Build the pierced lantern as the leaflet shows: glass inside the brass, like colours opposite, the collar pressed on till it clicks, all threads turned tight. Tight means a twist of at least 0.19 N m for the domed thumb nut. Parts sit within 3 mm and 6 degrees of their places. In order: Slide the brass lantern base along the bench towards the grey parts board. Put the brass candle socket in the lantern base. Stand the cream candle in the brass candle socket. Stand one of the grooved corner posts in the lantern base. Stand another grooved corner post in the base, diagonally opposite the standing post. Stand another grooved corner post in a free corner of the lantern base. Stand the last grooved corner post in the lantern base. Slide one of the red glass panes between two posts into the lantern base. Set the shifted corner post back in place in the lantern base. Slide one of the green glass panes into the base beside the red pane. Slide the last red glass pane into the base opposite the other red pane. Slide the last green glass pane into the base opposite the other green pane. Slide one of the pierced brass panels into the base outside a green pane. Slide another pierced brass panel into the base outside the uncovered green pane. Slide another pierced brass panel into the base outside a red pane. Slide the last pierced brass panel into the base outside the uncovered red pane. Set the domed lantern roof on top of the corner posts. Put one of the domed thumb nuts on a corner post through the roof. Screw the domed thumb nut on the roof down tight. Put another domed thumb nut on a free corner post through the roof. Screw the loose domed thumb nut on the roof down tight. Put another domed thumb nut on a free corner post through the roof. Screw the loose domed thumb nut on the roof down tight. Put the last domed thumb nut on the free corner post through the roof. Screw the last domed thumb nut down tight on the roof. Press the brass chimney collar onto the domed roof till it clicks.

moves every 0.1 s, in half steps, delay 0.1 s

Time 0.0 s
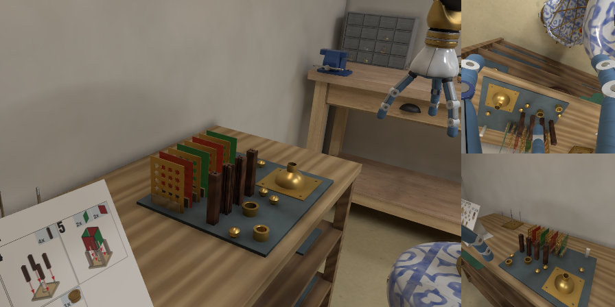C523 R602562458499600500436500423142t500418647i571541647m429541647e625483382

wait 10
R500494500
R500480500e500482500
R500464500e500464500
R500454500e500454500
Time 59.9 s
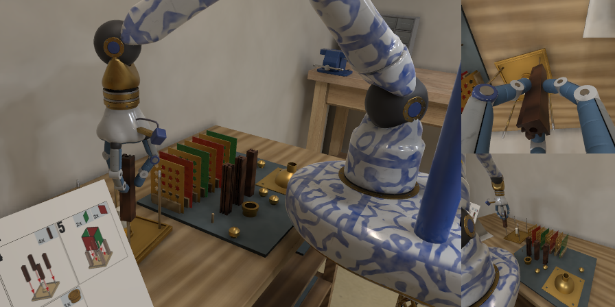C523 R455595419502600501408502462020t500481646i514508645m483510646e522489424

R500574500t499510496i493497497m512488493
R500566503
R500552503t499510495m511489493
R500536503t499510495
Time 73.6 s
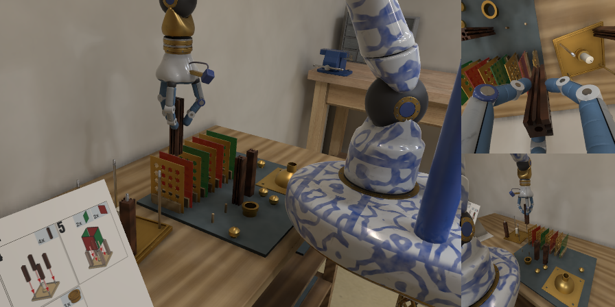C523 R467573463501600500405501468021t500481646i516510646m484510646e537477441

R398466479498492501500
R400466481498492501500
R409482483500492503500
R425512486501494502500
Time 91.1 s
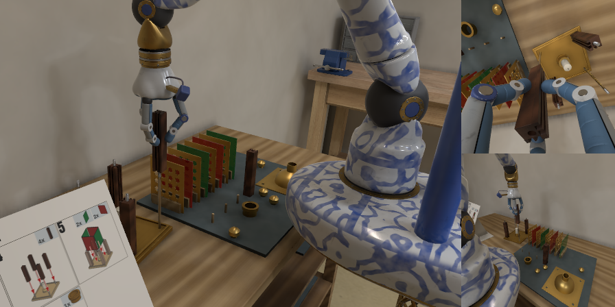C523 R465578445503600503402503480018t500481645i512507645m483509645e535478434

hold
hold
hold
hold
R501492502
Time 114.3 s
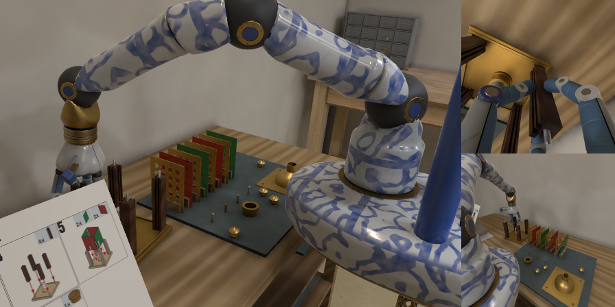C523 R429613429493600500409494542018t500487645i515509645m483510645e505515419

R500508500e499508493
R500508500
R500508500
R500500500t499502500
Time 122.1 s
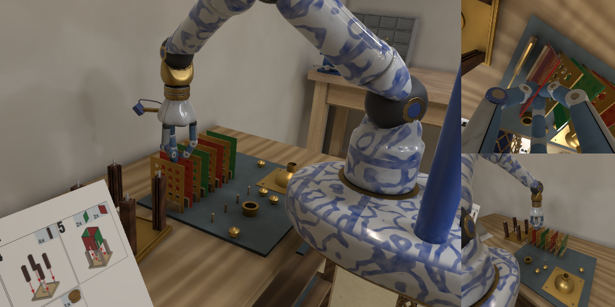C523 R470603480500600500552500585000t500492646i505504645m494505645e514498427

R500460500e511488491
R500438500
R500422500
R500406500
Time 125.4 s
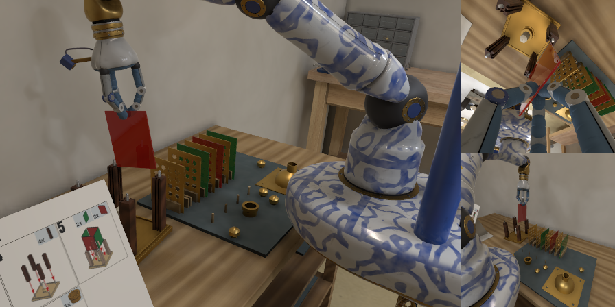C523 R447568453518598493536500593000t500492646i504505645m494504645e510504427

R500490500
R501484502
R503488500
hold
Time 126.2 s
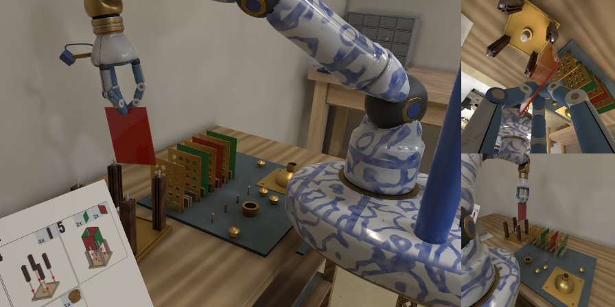C523 R447566453518598493536500593000t500492646i504505645m494504645e510503427

R502502499499502496500
R503504500499502496500
R501506502499500496500
R502508499
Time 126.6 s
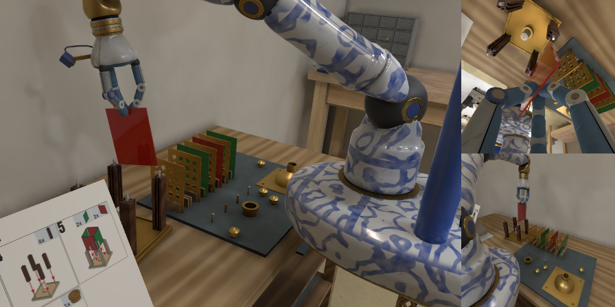C523 R447567453521597492536500593000t500492646i504505645m494504645e509505428

R502510499
R502510499
R500510500
R498506501501500504500
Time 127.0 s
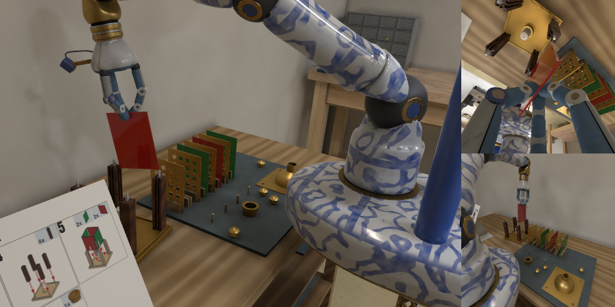C523 R447569453522597492536500593000t500492646i504505645m494504645e509505428

R498504501502500506500
R503502500503500507500
R503502500503500507500
R506502498503500507500
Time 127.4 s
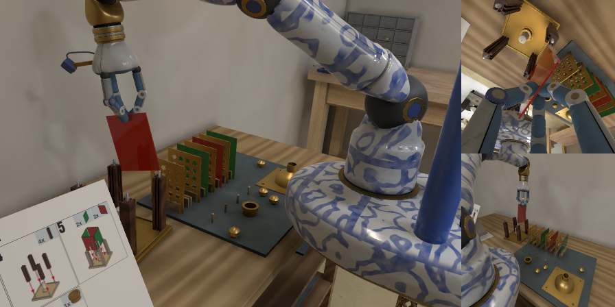C523 R447570453517598494536500593000t500492646i505505645m494504645e511503425

R500500500500500500500
hold
hold
hold
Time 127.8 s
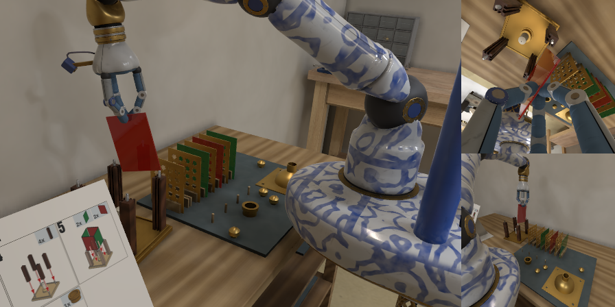C523 R447570453517598494536500593000t500492646i505505645m494504645e511503425

hold
hold
R500492500
R502484499
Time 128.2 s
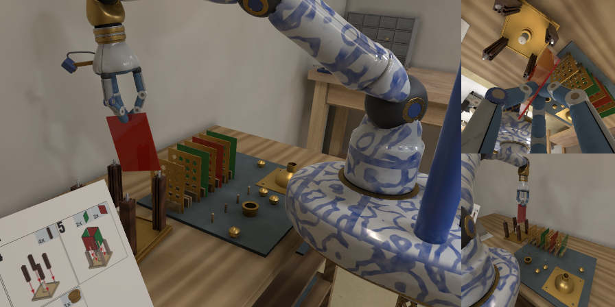C523 R447570453517598494536500593000t500492646i505505645m494504645e511503426

R503480500499500498500
R501482502
R500490500
hold
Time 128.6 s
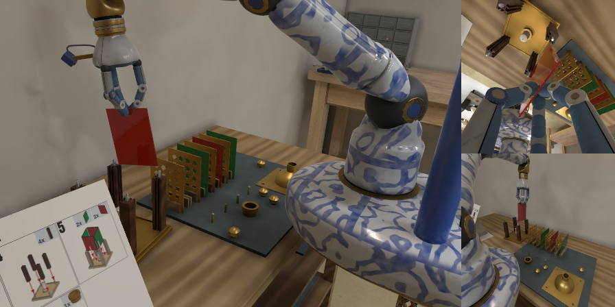C523 R447566453518598493536500593000t500492646i505505645m494504645e511502427

hold
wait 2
R501502502500500497500
R503506503
R501508502499502498500
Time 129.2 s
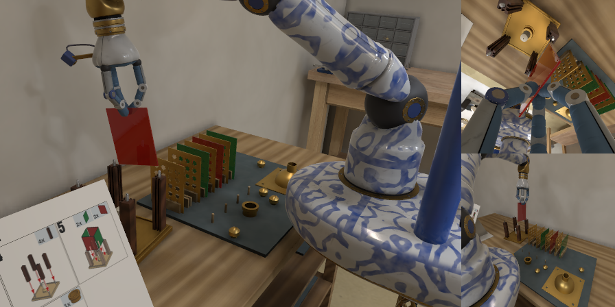C523 R447567453519598493536500593000t500492646i505505645m494504645e511503427

R501508502
R501508502
R501508502
R500508500
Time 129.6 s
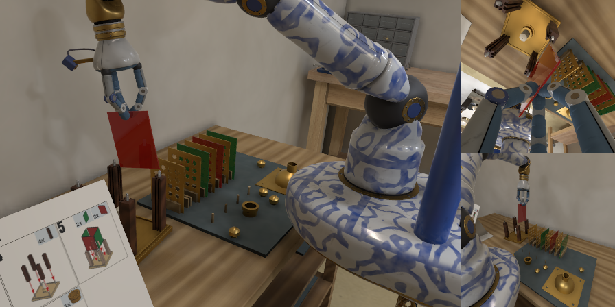C523 R447569453519598492537500593000t500492646i505505645m494504645e510503427

R500508500
R500506500501500502500
R500502500502500506500
R500500500503500507500
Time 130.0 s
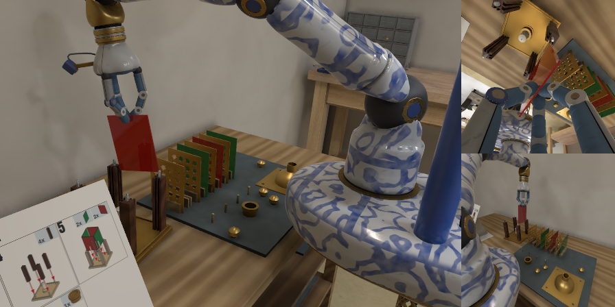C523 R447571454519598493537500593000t500492646i505505645m494504645e510503426

R503502500503500507500
R504502499503500507500
R507502497503500507500
R509504495503500507500
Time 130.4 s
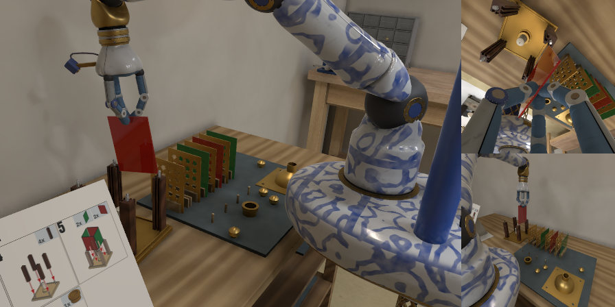C523 R448571453512599495537500593000t500492646i504505645m494504645e514499423

R509504495503498507500
R500498500500500500500
R498498501499500498500
R498500501500500500500
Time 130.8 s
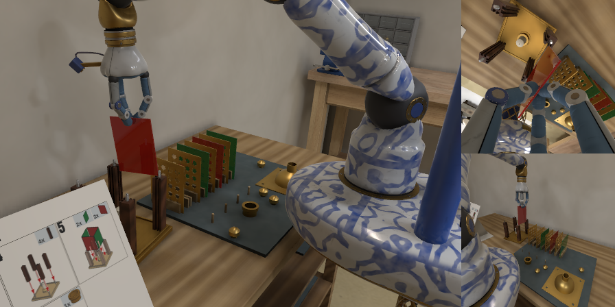C523 R449571453510599496537500593000t500492646i504505645m494504645e515498422

hold
hold
hold
hold
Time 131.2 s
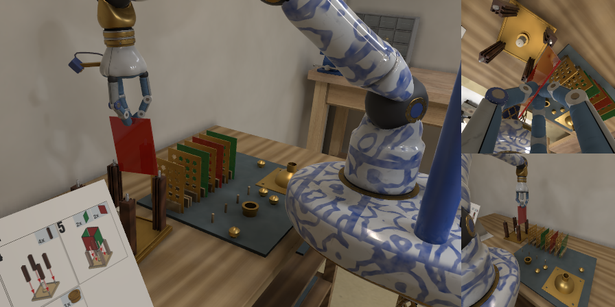C523 R449572453510599497537500593000t500492646i504505645m494504645e516498421

R497494500499500498500
R496488501496500495500
R494486502497500493500
R495486504497500493500
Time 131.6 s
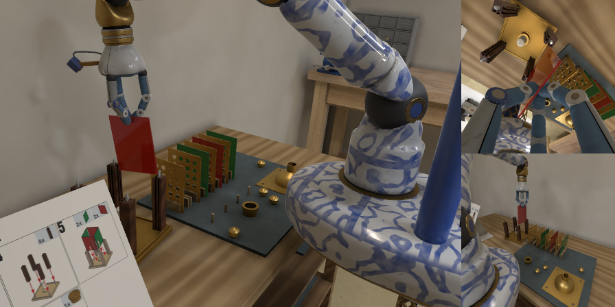C523 R448570453512599495537500593000t500492646i504505645m494504645e514500423

R497482503497500493500
R498480501497500493500
R500486500
hold
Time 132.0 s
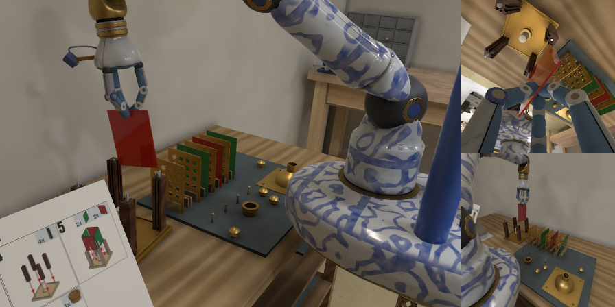C523 R448567453517598493537500593000t500492646i504505645m494504645e511502427

hold
hold
R500498500499500498500
R500500500
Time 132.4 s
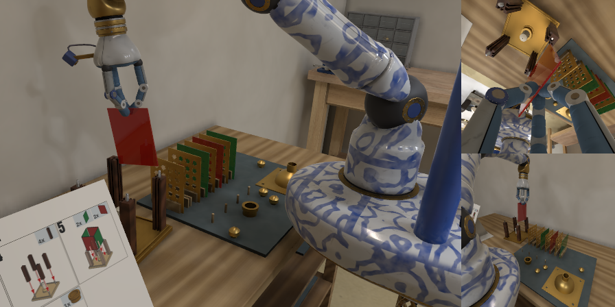C523 R448567453518598493537500593000t500492646i504505645m494504645e512501427

R500502500500498497500
R500504500
R500506500500498497500
R500508500
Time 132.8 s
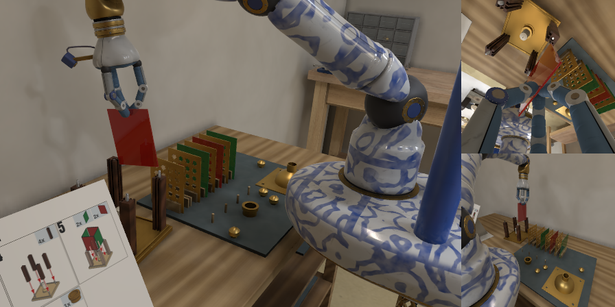C523 R448567453520598493536499593000t500492646i504505645m494504645e510503427

R500510500
R500510500
R500508500
R500506500501500502500
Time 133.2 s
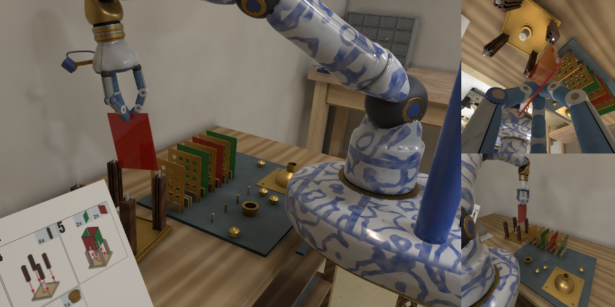C523 R447570453520598493536499593000t500492646i504505645m494504645e510504427

R500504500502498506500
R501502502503498507500
R500498500499500498500m525485479
R498498501499502496500
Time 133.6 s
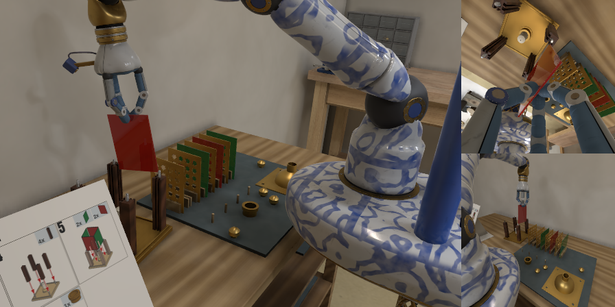C523 R448570453518598494535499594000t500492646i504505645m494504645e511502426

R498500501
hold
hold
hold
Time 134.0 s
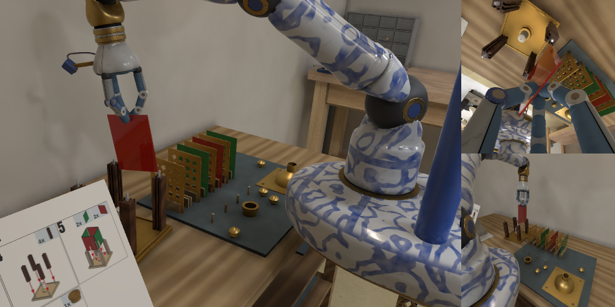C523 R447570453518598494536499593000t500492646i504505645m494504645e511503426

R500492500501498502500
R500484500
R502480499
R501482502
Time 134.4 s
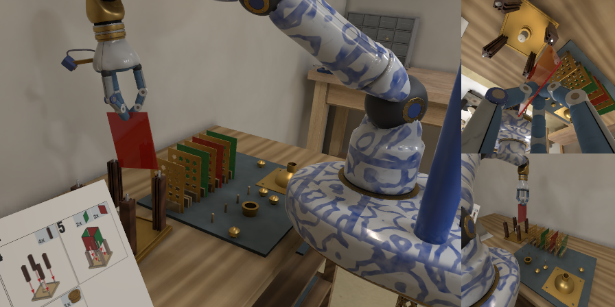C523 R447568453518598495535499594000t500492646i504505645m494504645e511502426

R500488500
hold
hold
hold
R500500500499500498500
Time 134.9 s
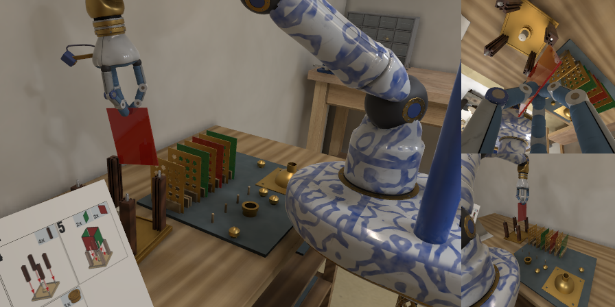C523 R447567453518598495535499594000t500492646i504505645m494504645e511502426

hold
R499502498500500497500
R500504497499500496500
R499508498499500496500
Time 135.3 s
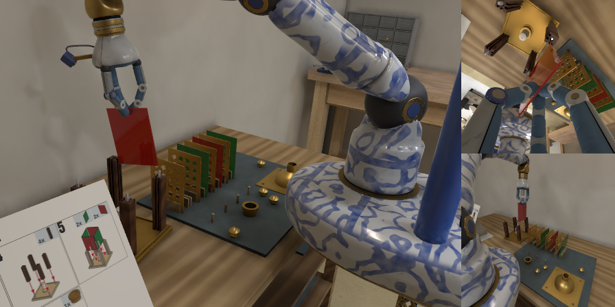C523 R447567453519598494535498594000t500492646i504505645m494504645e510503427

R499510498
R500510497
R502510499
R500510500501500502500
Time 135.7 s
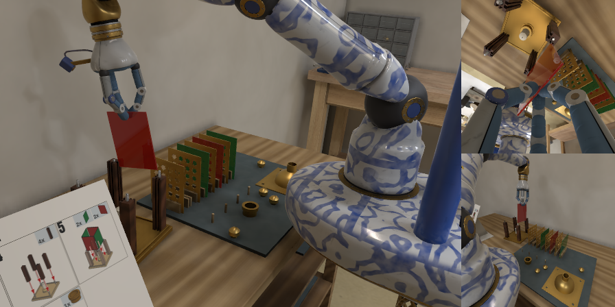C523 R447569453521598494535498594000t500492646i504505645m494504645e510504427

R498508501503500503500
R500502500502500506500
R500500500500500500500
hold
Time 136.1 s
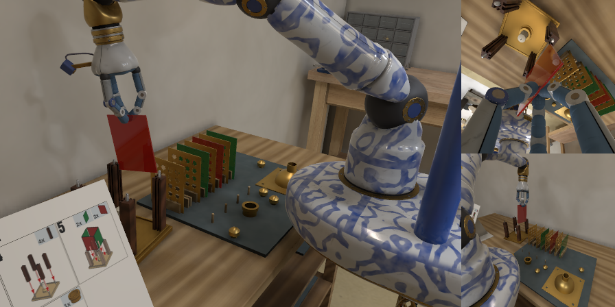C523 R447570453519598495536498593000t500492646i504505645m494504645e510503426

R498500501500500500500
hold
hold
hold
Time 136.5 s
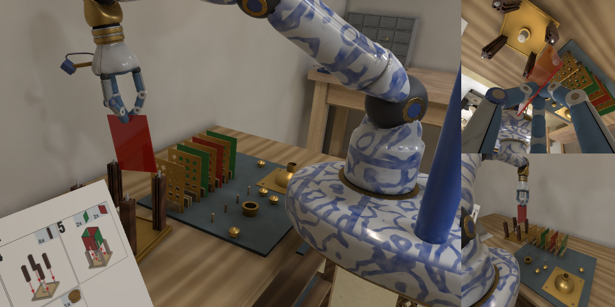C523 R447570453519598495536498593000t500492646i504505645m494504645e510503426

R500492500
R500484500
R500480500
R502482499
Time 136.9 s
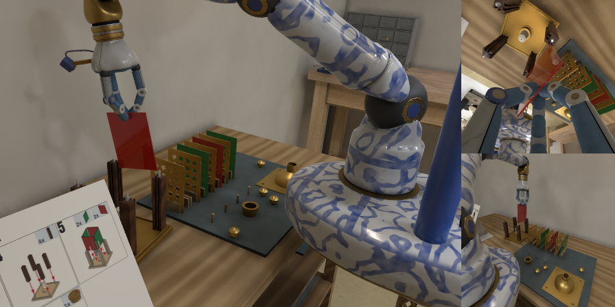C523 R447568453519598495536498593000t500492646i504505645m494504645e511503427

R502488499
R500494500
hold
hold
hold
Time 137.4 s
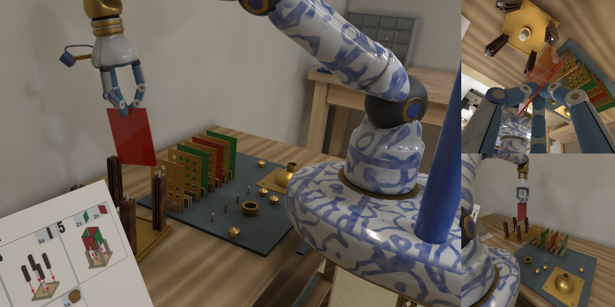C523 R447567453519598495536498593000t500492646i504505645m494504645e511502427

R500500500500498500500
R500500500502496499500
R500500500500496497500
R500500500499496498500
R498500501499496498500
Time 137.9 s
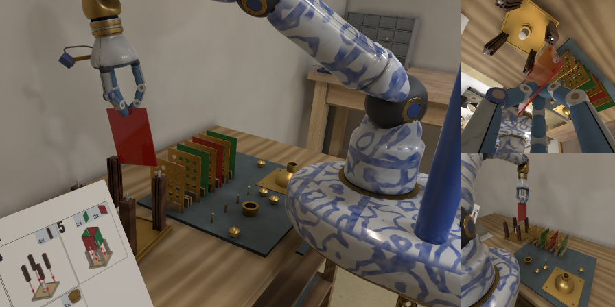C523 R447567453520598496533497594000t500492646i504505645m494504645e510503427

R499500498500496497500
R499502498
R500502500500496497500
R500504500
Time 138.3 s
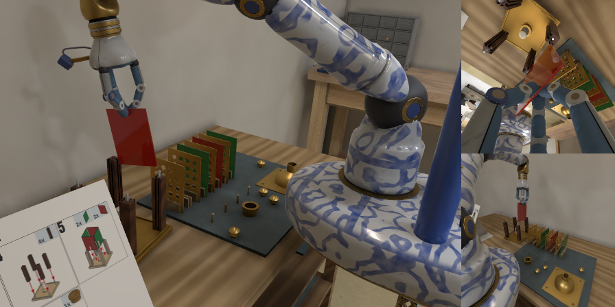C523 R447567453522597496531497595000t500492646i504505645m494504645e509504428

R499508498
R500510500
R500510500
R500508500501498504500
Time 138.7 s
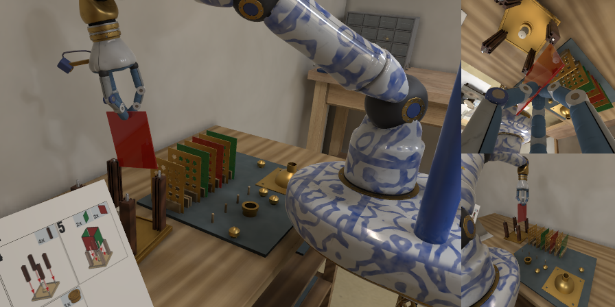C523 R447569453522597496530497595000t500492646i504505645m494504645e509505428

R500504500502498506500
R500500500503500507500
R500502500503500507500
R505502496503500507500
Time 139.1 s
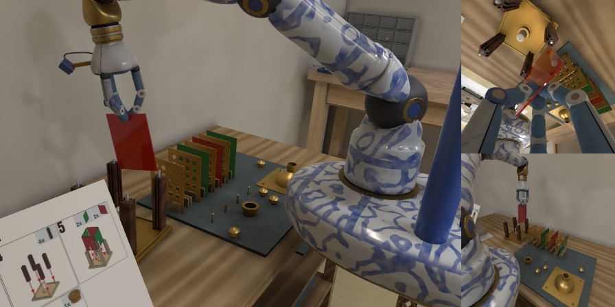C523 R447570453517598498530497595000t500492646i504505645m494504645e511502425

R507502497503500507500
R509504495503500507500
R509506498503500507500
R498498501500500500500
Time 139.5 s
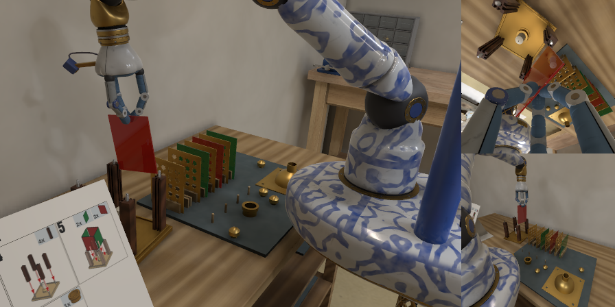C523 R448571453512599500530496595000t500492646i504505645m494504645e515498422

R496496501499500498500
hold
hold
R500498500
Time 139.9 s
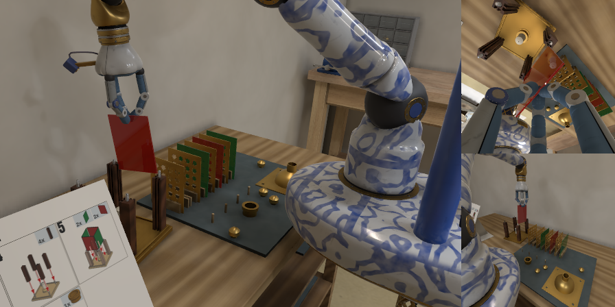C523 R448570453512599500530497595000t500492646i504505645m494504645e514499422

hold
R500496500501500502500
R500494500502500499500
R498490501499498496500
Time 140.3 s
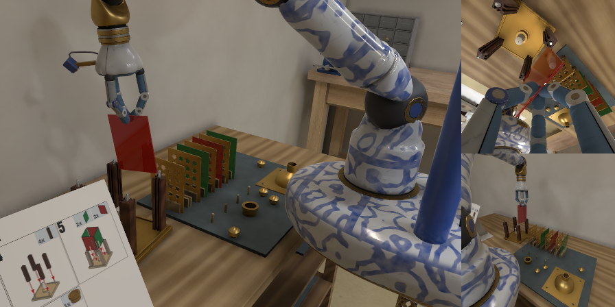C523 R448570453513599500530496595000t500492646i504505645m494504645e514499422

R494486502497498493500
R494484502497500493500
R497482503497500493500
R500480500497500493500
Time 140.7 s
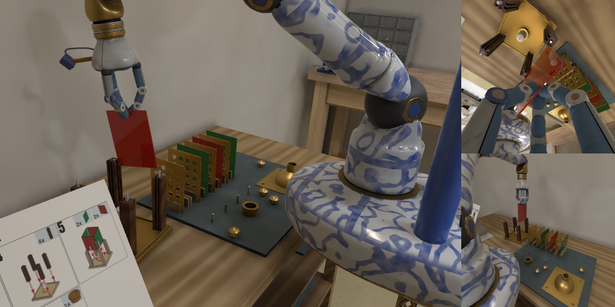C523 R447567453518598498530497595000t500492646i504505645m494504645e511502426

hold
hold
R502498499
hold
hold
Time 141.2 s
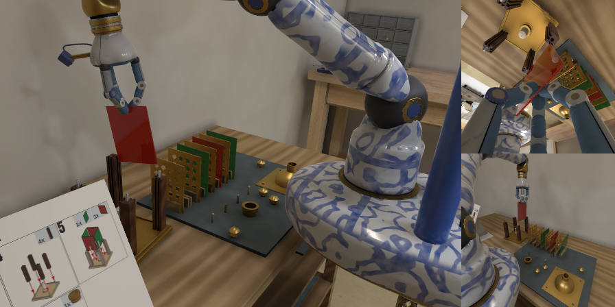C523 R447566453520598497530497595000t500492646i504505645m494504645e511502427

R500498500
R500500500497498500500
R500502500
R501502502497498500500
R500504500497498500500
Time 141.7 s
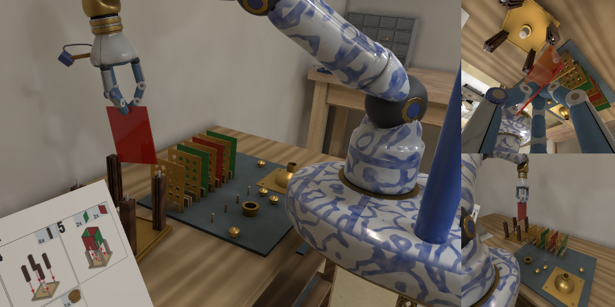C523 R447566453520598496529498596000t500492646i504505645m494504645e511503428

R500504500497498500500
R500504500497498500500
R500506500496498501500
R500508500497498500500
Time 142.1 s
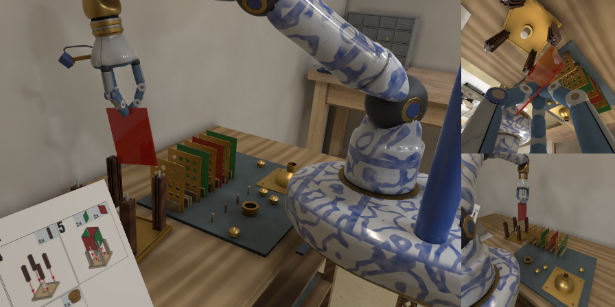C523 R447567453520598494527501596000t500492646i504505645m494504645e510503429

R500508500
R500510500
R502510499
R500508500501500504500
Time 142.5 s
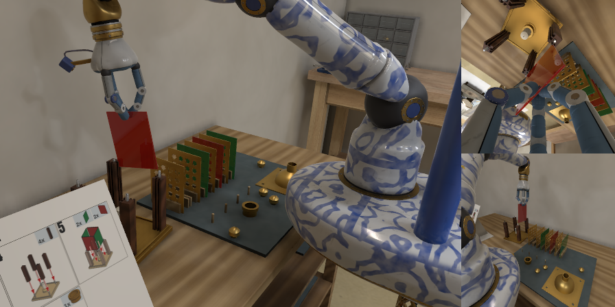C523 R447569453520598493527501596000t500492646i504505645m494504645e510503429

R499504498502500506500
R499502498502498506500
R502502499503498507500
R504502499503500507500
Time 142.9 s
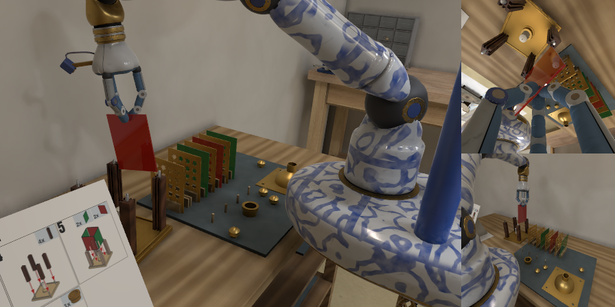C523 R447570453516599495527500596000t500492646i504505645m494504645e512501426

R500498500500500500500
hold
hold
hold
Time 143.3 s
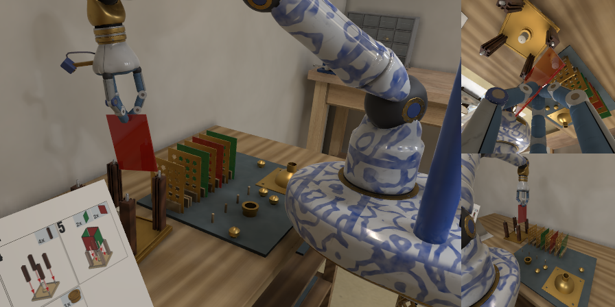C523 R447570453516599495527500596000t500492646i504505645m494504645e512501426

hold
hold
R500490500499500498500
R502482499
